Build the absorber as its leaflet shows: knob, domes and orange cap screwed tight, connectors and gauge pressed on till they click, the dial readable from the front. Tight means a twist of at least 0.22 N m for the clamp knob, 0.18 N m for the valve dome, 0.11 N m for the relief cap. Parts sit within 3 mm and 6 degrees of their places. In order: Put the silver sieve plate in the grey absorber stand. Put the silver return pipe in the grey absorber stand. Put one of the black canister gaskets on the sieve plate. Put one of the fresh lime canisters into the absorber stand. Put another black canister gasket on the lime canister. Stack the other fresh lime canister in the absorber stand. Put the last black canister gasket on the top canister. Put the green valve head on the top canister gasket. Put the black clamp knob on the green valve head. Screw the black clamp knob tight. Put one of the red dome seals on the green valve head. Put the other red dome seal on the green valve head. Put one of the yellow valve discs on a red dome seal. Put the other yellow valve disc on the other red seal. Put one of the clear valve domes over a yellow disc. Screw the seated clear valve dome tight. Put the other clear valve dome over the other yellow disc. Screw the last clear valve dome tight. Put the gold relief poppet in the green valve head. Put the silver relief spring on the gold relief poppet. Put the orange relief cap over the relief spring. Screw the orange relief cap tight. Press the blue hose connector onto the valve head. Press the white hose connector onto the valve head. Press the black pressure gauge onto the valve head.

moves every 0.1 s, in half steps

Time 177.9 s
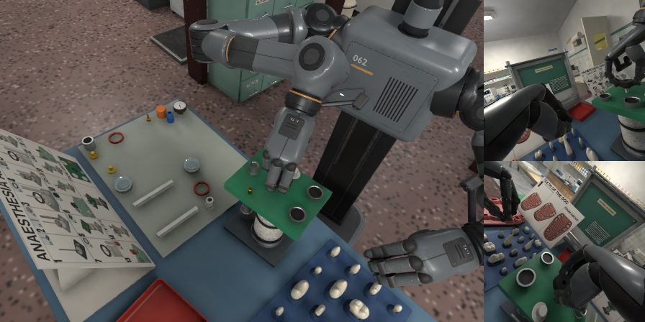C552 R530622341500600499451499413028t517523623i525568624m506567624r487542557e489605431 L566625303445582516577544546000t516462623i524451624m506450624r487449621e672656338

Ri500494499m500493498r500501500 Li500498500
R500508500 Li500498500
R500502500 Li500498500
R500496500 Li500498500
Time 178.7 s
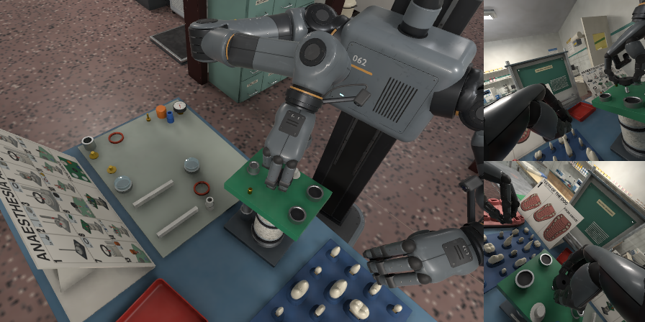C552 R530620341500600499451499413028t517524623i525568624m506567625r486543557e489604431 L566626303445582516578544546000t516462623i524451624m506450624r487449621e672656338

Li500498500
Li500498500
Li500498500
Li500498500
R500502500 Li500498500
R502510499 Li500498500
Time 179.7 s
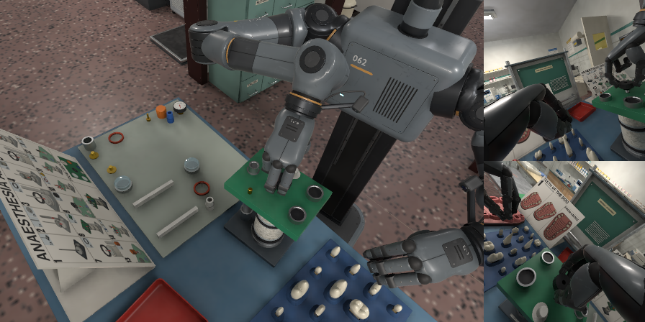C552 R530623340499600499451499413028t517524623i525568624m506567625r486543557e489606431 L566626303445582516578544546000t516462623i524451624m506450624r487449621e672656338

Li500498500
Li500498500
Li500498500
R500502500 Li500498500
R500504500 Li500498500
R500506500 Li500498500
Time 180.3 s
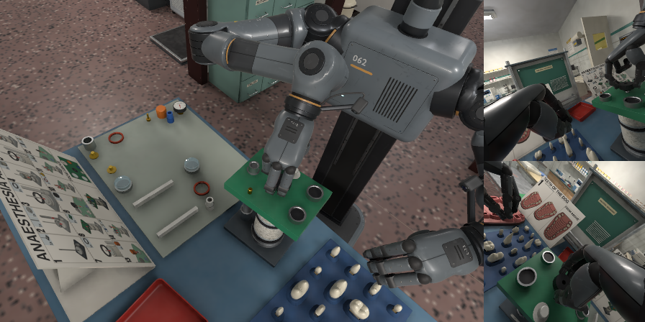C552 R530624340499600499451499413028t517524623i525568624m506567625r486543557e489606431 L566626303445582516578544546000t516462623i524451624m506450624r487449621e672656338

R500508500 Li500498500
R501508502 Li500498500
Li500498500
Li500498500
Li500498500
Li500498500
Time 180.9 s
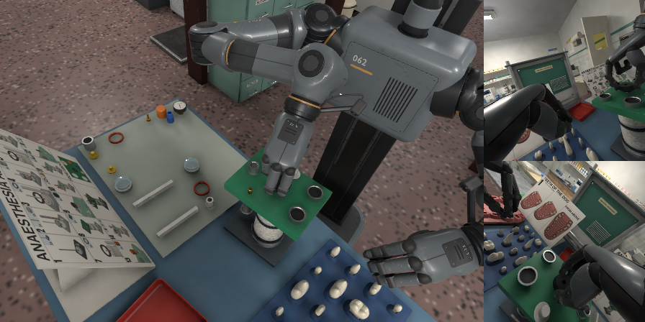C552 R530625340499600499451499413028t517524623i525569624m506567625r486543557e489607431 L566626303445582516578544546000t516462623i524451624m506450624r487449621e672656338

R500502500500514500500 Li500498500
R500504500500548500500t501514497e509484467 Li500498500
R500504500502578499500t501513497e517446448 Li500498500
R500504500502590499500m500493498e523414445 Li500498500
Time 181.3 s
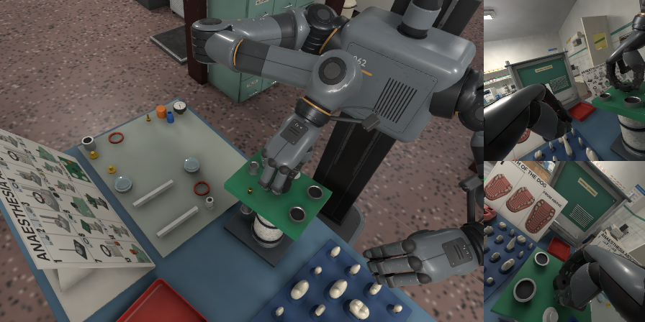C552 R530625340500600499421499439028t516524623i525568624m506568625r486543557e491602425 L566626303445582516578544546000t516462623i524451624m506450624r487449621e672656337

R498504501500592500500e533404444 Li500498500
R498504501500590500500i500494499e540410448 Li500498500
R498504501502590499500e548408453 Li500498500
R496506502502590499500e557408457 Li500498500
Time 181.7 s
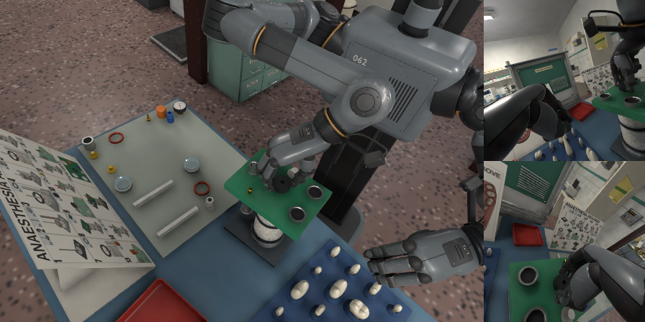C552 R530624340499600499400499494028t516524623i525568624m506567625r486543557e500581414 L566626303445582516577544546000t516462623i524451624m506450624r487449621e672656338

R496504502500578500500e553426466 Li500498500
R496504502500544500500 Li500498500
Li500498500
Li500498500
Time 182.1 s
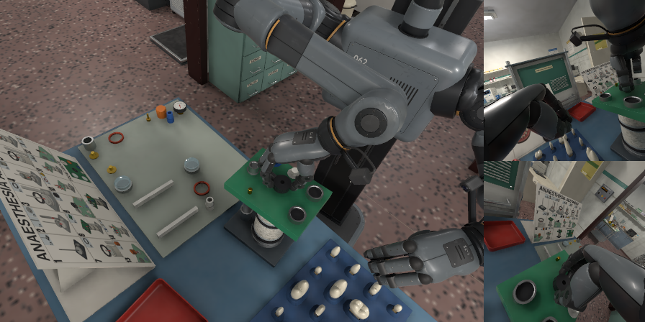C552 R530624340499600498405499530028t516523623i525568624m506567625r486543557e506572410 L566626303445582516577544546000t516462623i524451624m506450624r487449621e672656338

Li500498500
Rt501508499i500497499m500497499 Li500498500
R498504501502502499500t500501500i500499500m500499500e504490503 Li500498500
Rt500499500i500501500m500501500e508482503 Li500498500
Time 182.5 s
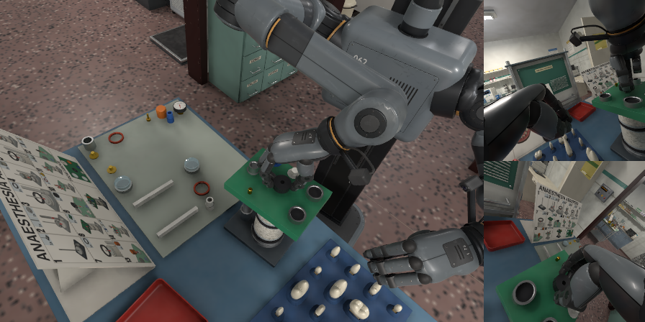C552 R530624340499600499405499530029t516522623i525568624m506567625r486543557e507571410 L566626303445582516577544546000t516462623i524451624m506450624r487449621e672656338

R499506503500496500500t500499500i500502500m500502500 Li500498500
R501504502t500499500i500503500m500503500e504486505 Li500498500
R503502501502500499500t500498500i500503500m500503500e510480502 Li500498500
R502498499504486498500t500493500i501508500m500510500r500499503e511470510 Li500498500
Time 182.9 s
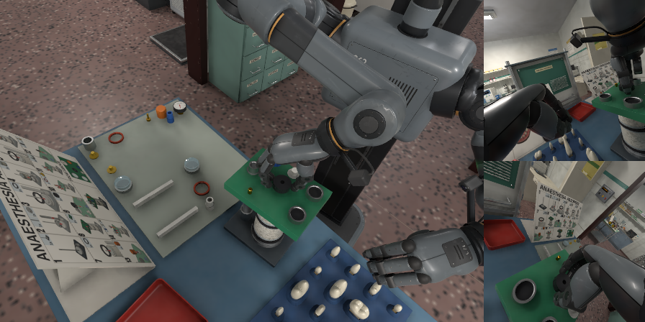C552 R530625341499600500404500528035t516519623i526571624m506570625r486543557e508567410 L566626303445582516578544546000t516462623i524451624m506450624r487449621e672656338

R502500499501444497500t501493500r500499505e498458543 Li500498500
R501498502499408498500t501496500i501506500r500499505 Li500498500
R501498506499394498500r500499505 Li500498500
R500500504499392498500t500501500r500499505 Li500498500
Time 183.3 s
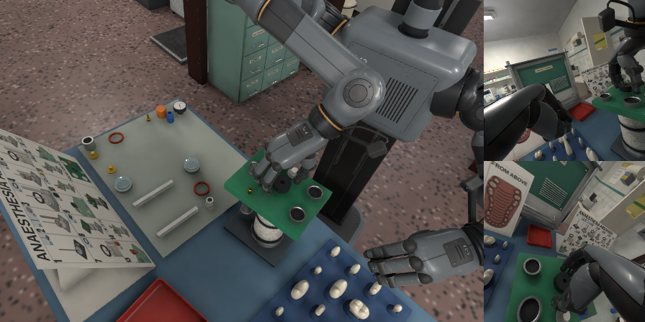C552 R530625341500600501407501463048t517514623i526578624m506579625r487541563e503563422 L566625303445582516578544546000t516462623i524451624m506450624r487449621e672656338

R499500503497392499500r500499504
R501498502497394499500
R501498502497394499500e469528585
R501498502497396499500
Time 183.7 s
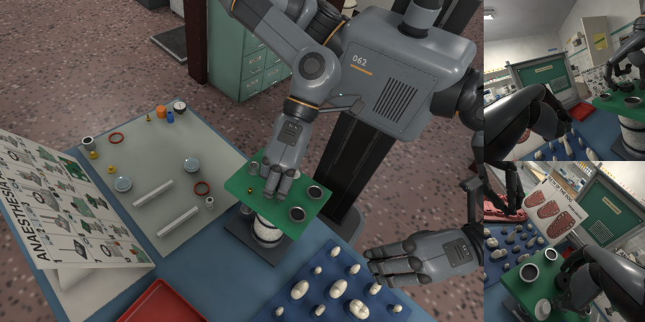C552 R530625341500600501462501408047t517515623i526578624m506579625r487541566e494570441 L566625303445582516578544546000t516462623i524451624m506450624r487449621e672656338

R498498501497400499500
R497500499499404498500
R496498497499410498500
R497498499497412499500e489536490
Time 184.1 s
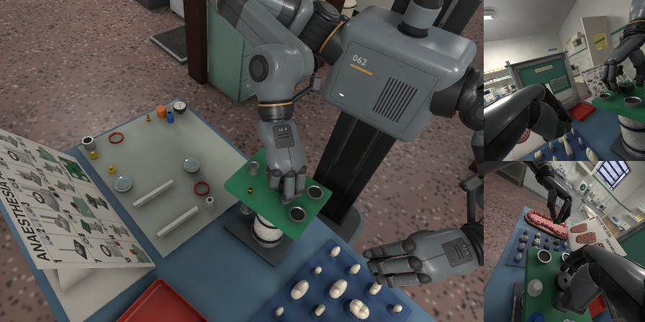C552 R530625341499600500531501405047t517515623i526578624m506579625r487541566e492574448 L566626303445582516578544546000t516462623i524451624m506450624r487449621e672656338

R497498499499406498500e483560468
R497500499501400497500
R497500499499394498500
R499500498499392498500m500499500
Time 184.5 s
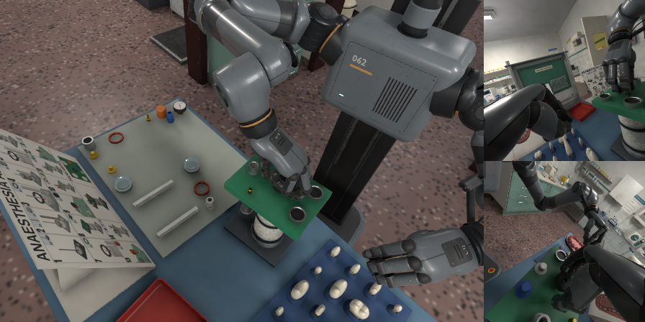C552 R529625341500600499588500452047t517515623i526578624m506579625r487541566e489586438 L566626303445582516578544546000t516462623i524451624m506450624r487449621e672656338

R501500497502392499500t500505500i500496500m500495500
R502498499502392499500e532518399
R502498499502420499500t500505500i500496500m500495500
R502500499502464499500t500504500i500496500m500495500
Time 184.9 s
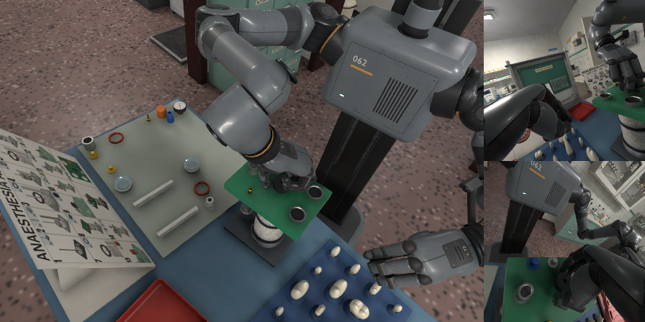C552 R530625340501600500599499516038t517520623i526574624m506573625r487541566e494591420 L566626303445582516577544546000t516462623i524451624m506450624r487449621e672656338

Rt500504500i500496500m500495500
Ri500496500m500495500
Rt500504500i500496500m500495500 Li500497500
Rt500504500i500496500m500500499 Li500497500
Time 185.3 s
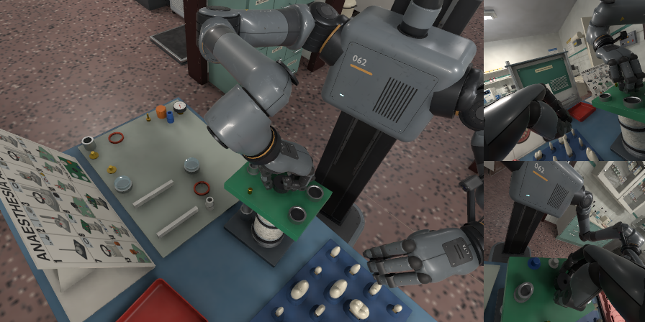C552 R530625341501600500599499517031t517523624i526570625m506569625r487541566e495591418 L566626303445582516578544546000t516462623i524451624m506450624r487449621e672656338

R498500501501510502500t500501500i500501500m500498499 Li500497500
R498500501501550502500t501506499i500498500m500496499r500500499 Li500498500
R499500503500588500500t501510498i500496499m500493498r500500497 Li500498500
R500500504498602501500t501509498m500494498e473474597 Li500498500
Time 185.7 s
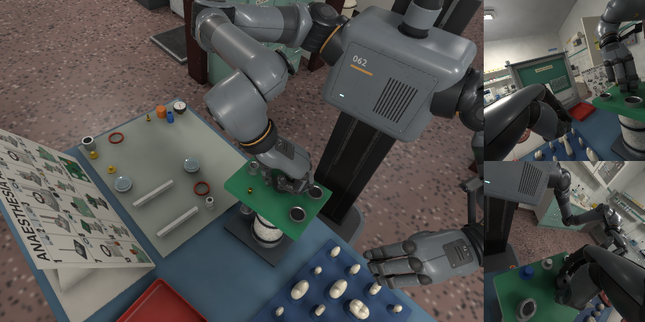C552 R530625341500600501596501473029t516524623i526570625m506569625r487541564e491590427 L566626303445582516578544546000t516462623i524451624m506450624r487449621e672656338

R500500504498606501500t501510498i500495499m500494498r500500497 Li500498500
R501500502499604498500t502510498i500494499m500493498r500500497 Li500498500
R501500502499602498500t502511498 Li500498500
R502500504500598500500r500500497e507458552 Li500498500
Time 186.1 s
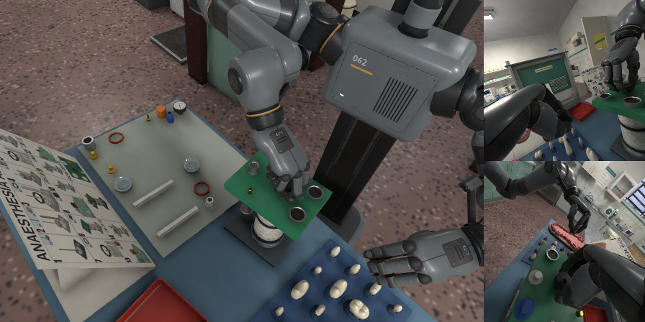C552 R530625341500600501557501418029t516524623i526570625m506569625r487541561e489582444 L566626303445582516578544546000t516462623i524451624m506450624r487449621e672656338

R504498503500594500500 Li500498500
R504500503500594500500r500501497 Li500498500
R503500501498596501500 Li500498500
R503500501498600501500 Li500498500
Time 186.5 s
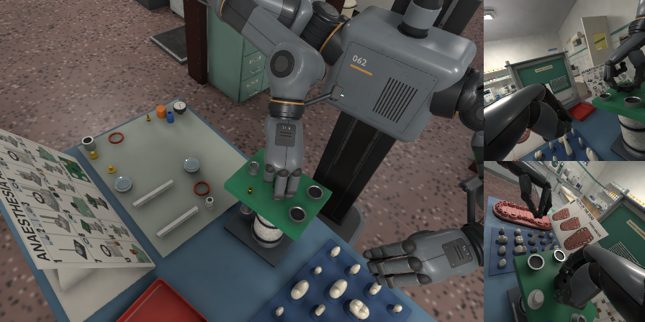C552 R530625341500600501481501402029t516525623i526571625m506569625r487542558e491577447 L566626303445582516578544546000t516462623i524451624m506450624r487449621e672656338

R503500501500604500500r500501498e516476440 Li500498500
R502500499501606502500 Li500498500
R502500499501608502500 Li500498500
R502500499501608502500e542474405 Li500498500
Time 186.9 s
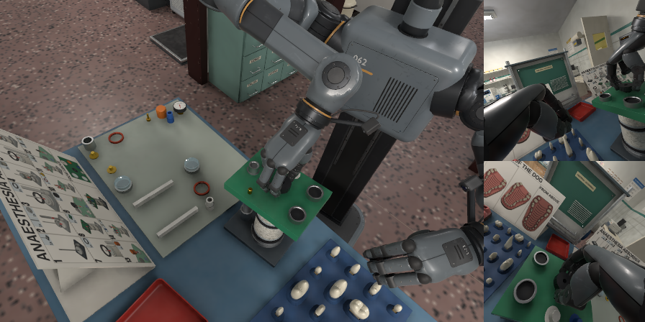C552 R530625341501600500423501437029t517525624i526570625m506569625r486542556e495572431 L566626303445582516578544546000t516462623i524451624m506450624r487449621e672656338

R499500498501608502500e551472407 Li500498500
R499500498504606503500t501505499i500497499m500497499e567452417 Li500498500
R499502498504608503500t500501500i500501500m500501500e588426430 Li500498500
R500500500502584504500t501500500i500502500m500502500e584430454 Li500498500
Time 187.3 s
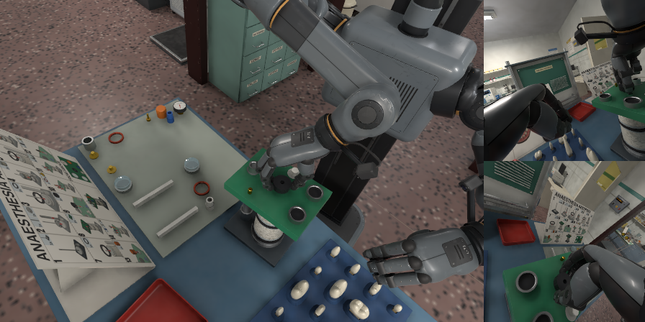C552 R530625340500600500402500520031t516523624i526570624m506570625r486542556e509561414 L566626303445582516578544546000t516462623i524451624m506450624r487449621e672655338

R500500500501538502500t500499500i500503500m500502500e549460481 Li500498500
R498500501t501499500i500503500m500502500 Li500498500
R497500504500502500500t500497500i500503500m500502500e513486500 Li500498500
R497500504500480500500t500492500i501507500m500508500r500499504e503484516 Li500498500
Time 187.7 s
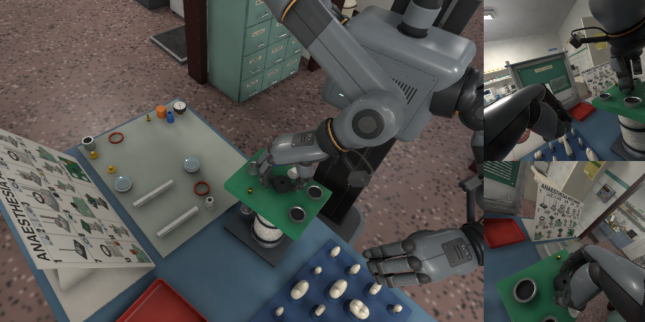C552 R530625340500600500404500529036t517521624i526574625m506572625r486542556e516555412 L566626303445582516578544546000t516462623i524451624m506450624r487449621e672656338

R501500502500436500500t500492500i500505500m500507500r500498506 Li500498500
R504500503500404500500t500494500m500505500r500498508 Li500498500
R500498504499394498500t500498500m500501500 Li500498500
R500498504499392498500t500501500r500500504 Li500498500
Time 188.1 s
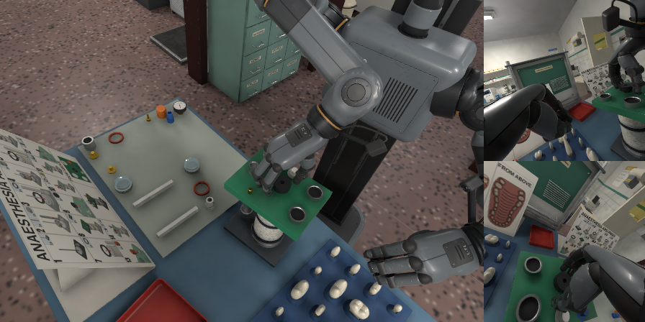C552 R530625341500600501409501459048t517514624i526578625m506579625r487540564e508556425 L566625303445582516578544546000t516462623i524451624m506450624r487449621e672656338

R501500502497394499500 Li500498500
R503500501497392499500r500500502 Li500498500
R501498502499394498500e464534583 Li500498500
R499498503499398498500 Li500498500
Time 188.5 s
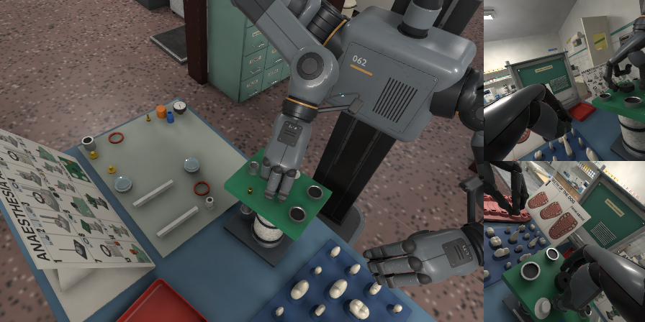C552 R530625341500600501465501406047t517515624i526578625m506579625r487540566e497563443 L566626303445582516578544546000t516462623i524451624m506450624r487449621e672656338

R498498501497404499500 Li500498500
R497498499497410499500 Li500498500
R497498499499414498500 Li500498500
R497500499499416498500e480546490 Li500498500
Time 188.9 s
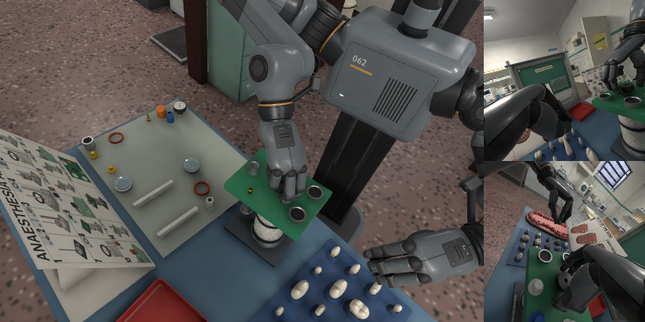C552 R530625341499600500532501405047t517515624i526578625m506579625r487540567e494569449 L566626303445582516578544546000t516462623i524451624m506450624r487449621e672656338

R497500499499410498500e471574467 Li500498500
R496500500501402497500 Li500498500
R496500500501396497500 Li500498500
R499498498501392497500t500501500m500499500 Li500498500
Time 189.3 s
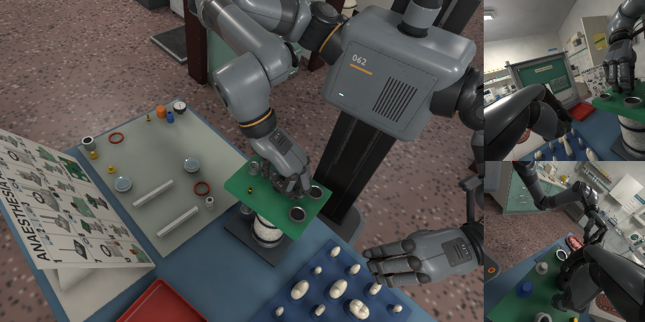C552 R529625341499600500588500452047t517515624i526578625m506579625r487540567e490582439 L566626303445582516578544546000t516462623i524451624m506450624r487449621e672656338

R501498497502392499500t500505500i500495500m500495500 Li500498500
R501500497502394499500 Li500498500
R502500499502420499500t500505500m500495500e528512427 Li500498500
R503500501502464499500t500505500i500495500m500495500 Li500498500
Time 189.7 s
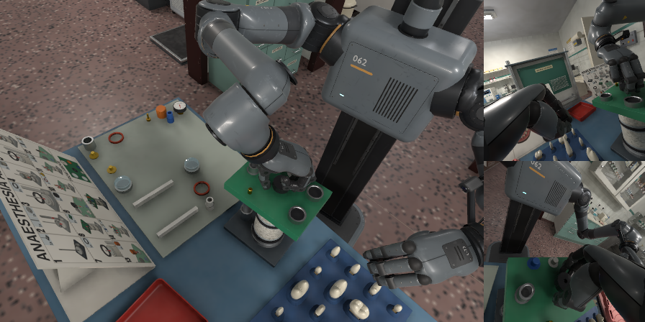C552 R530625341500600499599500515037t517520624i526574625m506573625r487540567e494588420 L566626303445582516578544546000t516462623i524451624m506450624r487449621e672656338

R501498502t500505500i500495500m500495500 Li500498500
Rt500504500m500495500 Li500498500
Rt500505500i500495500m500499500 Li500498500
Rt500500499i500498500 Li500498500
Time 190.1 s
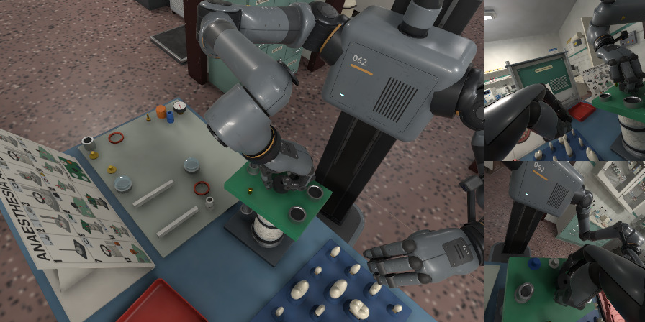C552 R530625341500600500599500516030t517524624i526569625m506571625r487540567e495588419 L566626303445582516577544546000t516462623i524451624m506450624r487449621e672656338

R498500501500510500500t501505499m500496499 Li500498500
R499500503500548500500t501510498i500496499m500493498r500500497 Li500498500
R499500503501586502500t501510498m500494498 Li500498500
R499500503500604500500t501510498i500495499m500494498r500500497e476470595 Li500498500
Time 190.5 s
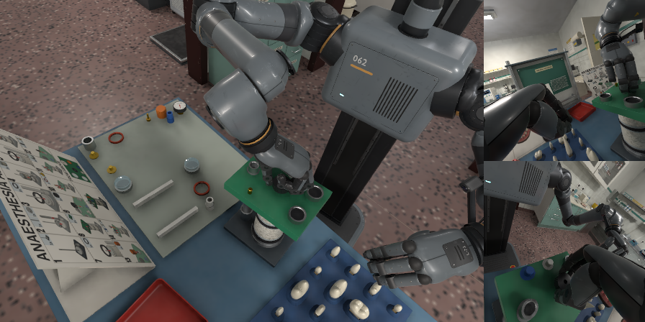C552 R530625341499600501596501473029t517525624i526569625m506571625r487540564e492587428 L566626303445582516578544546000t516462623i524451624m506450624r487449621e672656338

R499500503500608500500t501511498i500494499m500493498r500500497 Li500498500
R501500502500604500500t501512497m500492497r500500497 Li500498500
R501500502498602501500i499493498m500491497r500500497e506450570 Li500498500
R501500502497598499500r500500497 Li500498500
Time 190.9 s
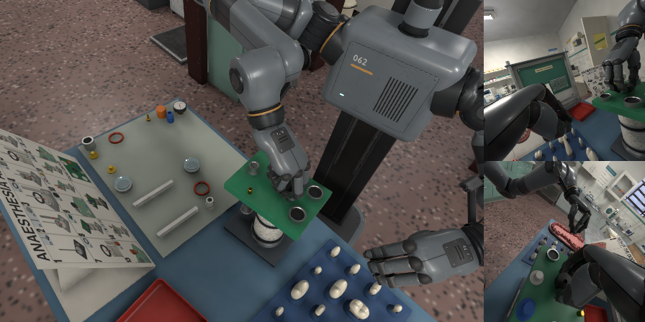C552 R530625341499600501549501413028t516526623i526570625m506571625r487540561e491578445 L566626303445582516577544546000t516462623i524451624m506450624r487449621e672656338

R501500502497592499500 Li500498500
R499500503500588500500r500501497e511472510 Li500498500
R499500503500590500500 Li500498500
R501500502500596500500 Li500498500
